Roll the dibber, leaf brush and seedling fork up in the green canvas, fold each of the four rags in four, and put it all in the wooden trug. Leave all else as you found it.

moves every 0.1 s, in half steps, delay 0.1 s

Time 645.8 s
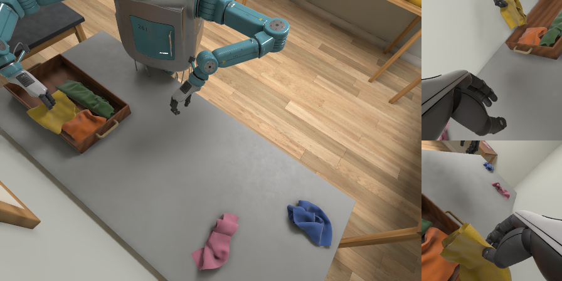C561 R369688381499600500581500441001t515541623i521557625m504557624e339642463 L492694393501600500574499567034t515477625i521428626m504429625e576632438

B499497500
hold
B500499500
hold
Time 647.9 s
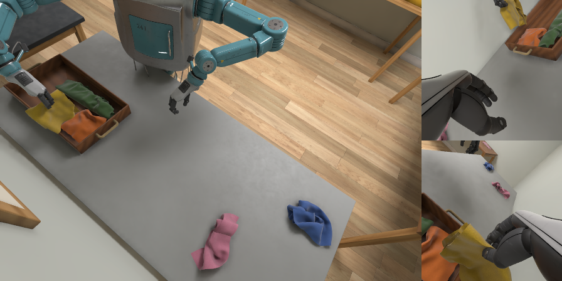C561 R367688382499600500581500441001t515541623i521557625m504557624e338642464 L491694393501600500574499567034t515477625i521428626m504429625e574632438

hold
hold
B493497500
B480491500
B466485501
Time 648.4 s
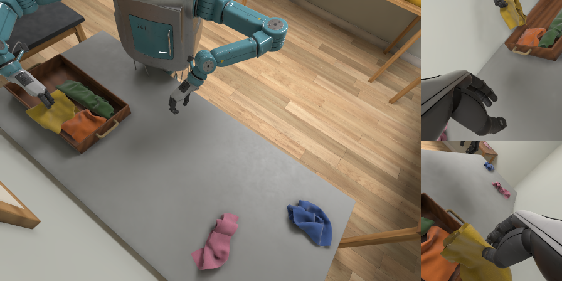C561 R367689383499600500581501441001t515541623i521557625m504557624e338642465 L491695395501600500574499567034t515477625i521428626m504429625e574632439

B456480501
B451478501
B452479500
B458482500
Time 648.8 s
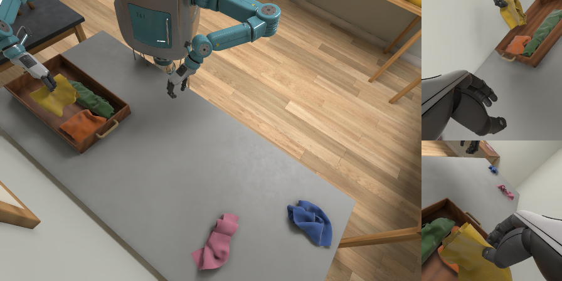C561 R363688404499600500581500441001t515541623i521557625m504557624e334642483 L486694416501600500574499568034t515477625i521428626m504429625e570632458

B470486500
B485493501
hold
hold
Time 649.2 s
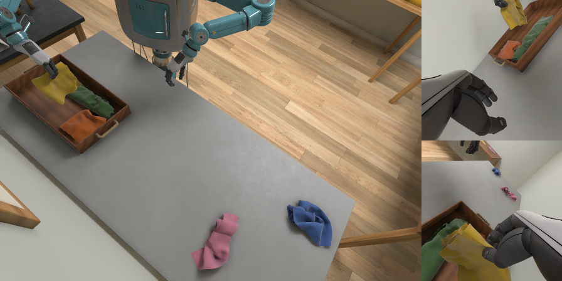C561 R360688417500600499581500441001t515541623i521557625m504557624e330642498 L484694429501600500574500568034t515477625i521428626m504429625e567632474

hold
hold
hold
hold
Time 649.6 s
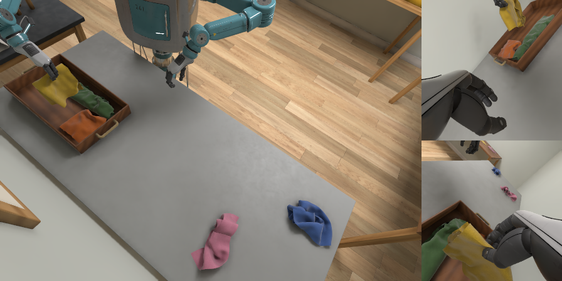C561 R361688416499600500581500441001t515541623i521557625m504557624e331642497 L484694428501600500574499568034t515477625i521428626m504429625e567632473

hold
hold
hold
hold
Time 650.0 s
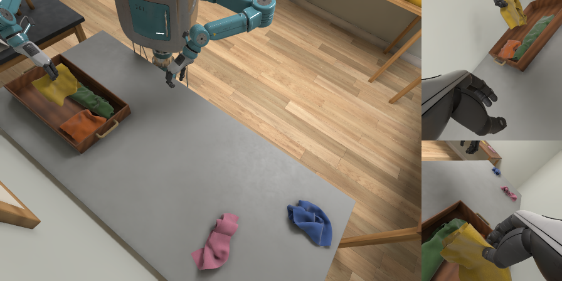C561 R361688416499600500581500441001t515541623i521557625m504557624e331642497 L484694428501600500574499568034t515477625i521428626m504429625e567632473

hold
hold
hold
hold
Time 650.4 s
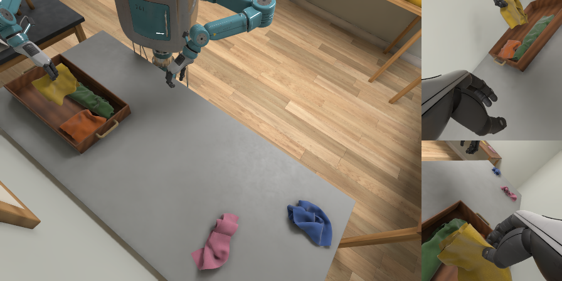C561 R361688416499600500581500441001t515541623i521557625m504557624e331642498 L484694428501600500574499568034t515477625i521428626m504429625e567632473

hold
hold
hold
hold
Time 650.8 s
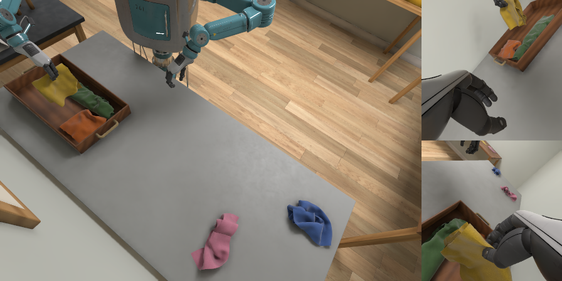C561 R361688416499600500581500441001t515541623i521557625m504557624e331642498 L484694428501600500574499568034t515477625i521428626m504429625e567632473

hold
hold
hold
hold
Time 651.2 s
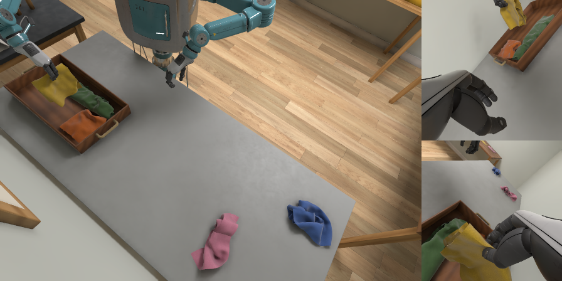C561 R361688416499600500581500441001t515541623i521557625m504557624e331642498 L484694428501600500574499568034t515477625i521428626m504429625e567632473

hold
hold
hold
hold
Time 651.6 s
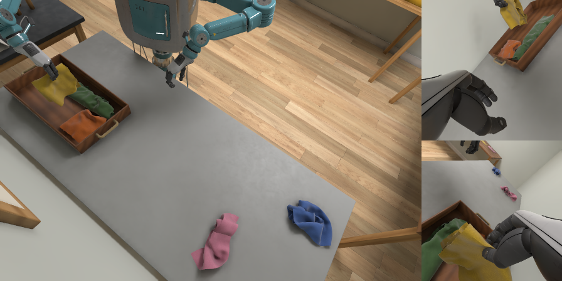C561 R361688416499600500581500441001t515541623i521557625m504557624e331642498 L484694428501600500574499568034t515477625i521428626m504429625e567632473

hold
hold
R499510487499500498500
R497522476
